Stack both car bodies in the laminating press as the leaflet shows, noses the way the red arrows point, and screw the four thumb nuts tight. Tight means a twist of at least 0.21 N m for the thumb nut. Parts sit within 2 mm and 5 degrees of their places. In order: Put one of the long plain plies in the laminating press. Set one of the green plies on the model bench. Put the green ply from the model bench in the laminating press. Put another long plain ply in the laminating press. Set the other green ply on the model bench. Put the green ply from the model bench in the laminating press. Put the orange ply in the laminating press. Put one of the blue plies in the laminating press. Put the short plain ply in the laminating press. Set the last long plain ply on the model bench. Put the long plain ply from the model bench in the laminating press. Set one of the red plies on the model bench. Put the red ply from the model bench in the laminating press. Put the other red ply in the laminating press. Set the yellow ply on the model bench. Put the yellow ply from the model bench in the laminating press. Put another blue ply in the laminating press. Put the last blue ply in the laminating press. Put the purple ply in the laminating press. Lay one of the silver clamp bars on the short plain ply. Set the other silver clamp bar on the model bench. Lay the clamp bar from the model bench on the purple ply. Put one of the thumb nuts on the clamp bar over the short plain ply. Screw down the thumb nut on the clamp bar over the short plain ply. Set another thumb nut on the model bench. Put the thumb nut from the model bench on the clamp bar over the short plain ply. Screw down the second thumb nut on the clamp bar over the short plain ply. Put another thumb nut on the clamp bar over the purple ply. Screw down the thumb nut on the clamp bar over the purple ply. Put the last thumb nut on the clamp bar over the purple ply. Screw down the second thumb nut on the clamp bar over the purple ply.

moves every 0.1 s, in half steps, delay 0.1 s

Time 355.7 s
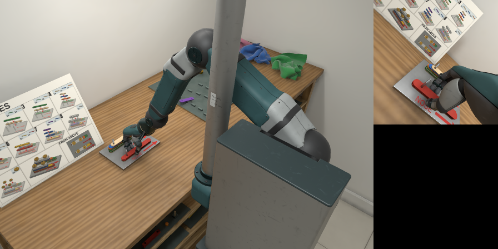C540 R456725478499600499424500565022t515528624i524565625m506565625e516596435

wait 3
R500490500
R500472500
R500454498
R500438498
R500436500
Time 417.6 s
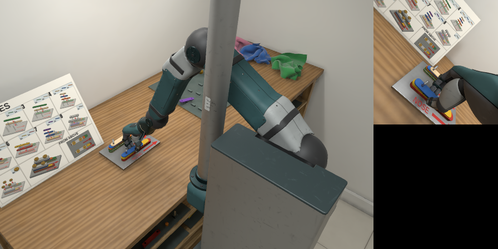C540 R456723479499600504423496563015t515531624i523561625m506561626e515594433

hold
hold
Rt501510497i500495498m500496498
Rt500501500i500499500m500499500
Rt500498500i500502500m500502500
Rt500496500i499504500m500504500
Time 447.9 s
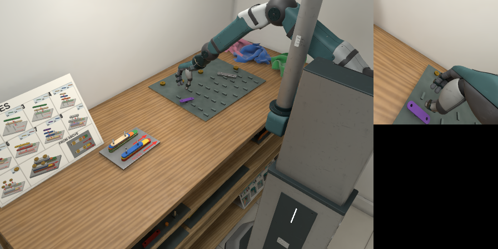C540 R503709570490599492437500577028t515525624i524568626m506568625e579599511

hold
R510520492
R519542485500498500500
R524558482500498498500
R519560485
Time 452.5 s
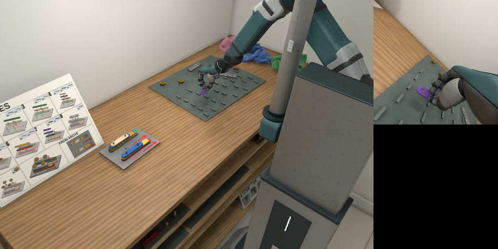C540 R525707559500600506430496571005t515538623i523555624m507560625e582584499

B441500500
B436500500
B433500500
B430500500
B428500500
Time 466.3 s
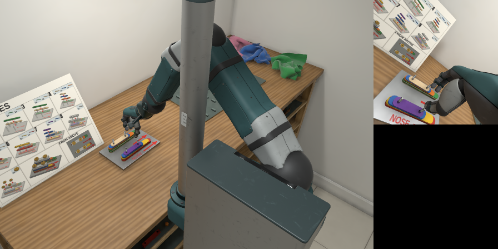C540 R455708491494600504438493578034t515522624i524571625m506571625e514590427

R499502606500510500500
R499502606500510500500
R499502606502510500500
R499502606502508500500
R497502601502508500500
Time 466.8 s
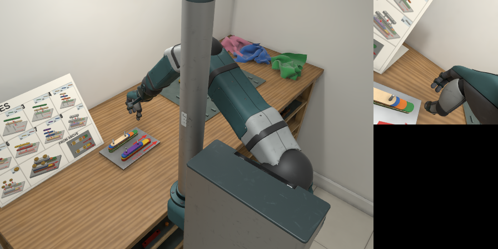C540 R455709516496600504445495583034t515522624i524571625m506571625e515602436

R497500593502506500500
R500500577502506500500
R499500559
R500500533502502500500
R502500513
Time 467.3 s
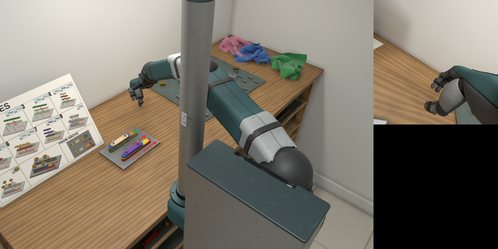C540 R455709538497600504449495586034t515522624i524571625m506571625e516622444

hold
hold
R500500500500500500500
B503500500
B508500500
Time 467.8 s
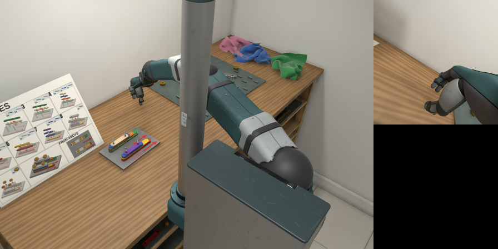C540 R455709539497600504450495586034t515522624i524571625m506571625e516624444

B515500500
B521500500
B527500499
B533500499
B539500499
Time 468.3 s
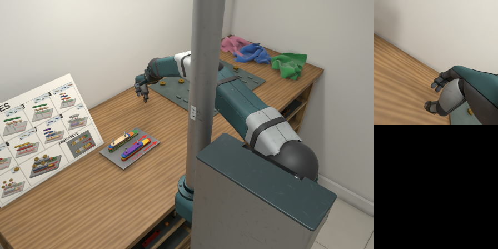C540 R460709546497600504450495586034t515522624i524571625m506571625e521624451

B544500500
B549500500
B554500500
B558500499
B562500499
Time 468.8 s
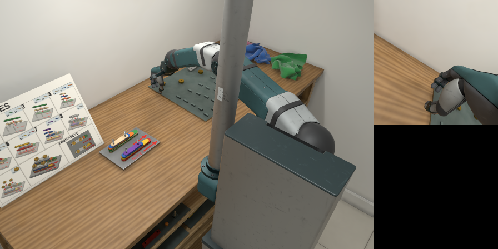C540 R476709564497600504450495586034t515522624i524571625m506571625e537624469

B566500499
B569500499
B571500499
B573500499
B575500499
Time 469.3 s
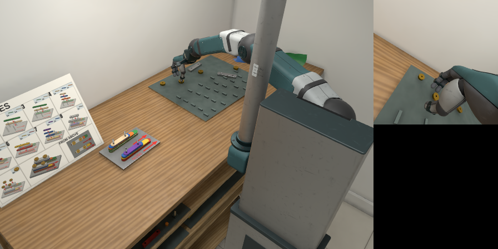C540 R500709590497600504450495586034t515522624i524571625m506571625e560624495

B576500499
B576500499
B577500499
B576500499
B575500499
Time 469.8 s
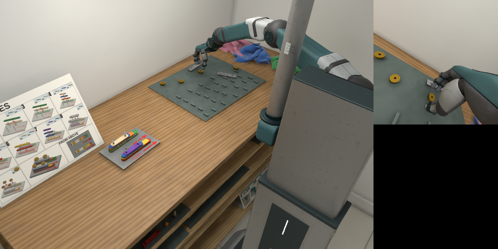C540 R527709620497600504450495587034t515522624i524571625m506571625e587624525

B573500499
B571500499
B569500499
B566500499
B562500500
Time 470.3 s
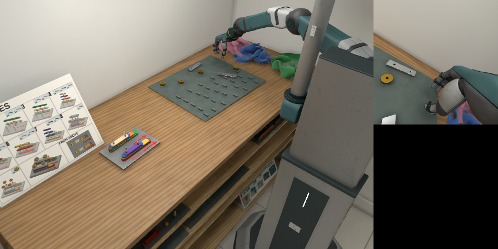C540 R553709649497600504451495587034t515522624i524571625m506571625e613624553

B558500500
B553500499
B549500499
B544500499
B539500500
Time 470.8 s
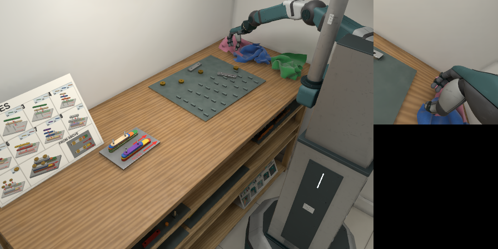C540 R575709673497600504451495587034t515522624i524571625m506571625e636624579

B533500500
R498498498 B527500500
B521500500
B515500500
B509500500
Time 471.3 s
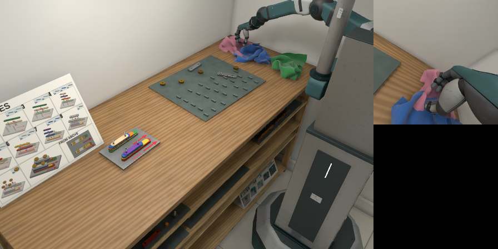C540 R584709684497600504451495587034t515522624i524571625m506571625e644624588

B503500501
B500500507
B499500517
B500500529
R498500500 B500500539
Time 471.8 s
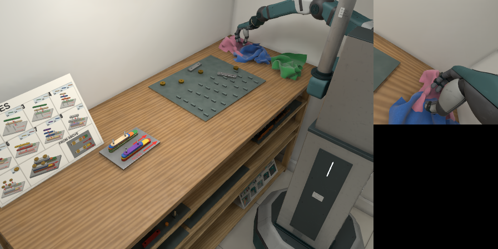C540 R582709684497600504449495586034t515522624i524571625m506571625e643624589

R498500498 B500500547
R499500498 B500500555
B500500563
B500500569
B500500575
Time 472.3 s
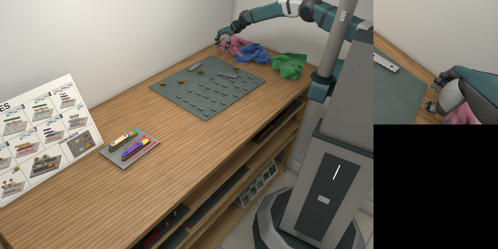C540 R551709664496600503435495575034t515522624i524571625m506571625e629624581

R499498497 B500500578
B500500582
B500500583
B500500584
B500500582
